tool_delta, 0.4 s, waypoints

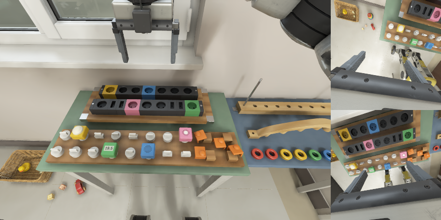R -41 200 330, 0 100 0, 100 0 -3, 110. L -418 163 177, 0 100 0, 100 0 -3, 110. Base. Head 2 52. Camera 540, 0 78 62, 100 0 0

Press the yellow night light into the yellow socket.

R500500500 L548509605503517488500 B500500500
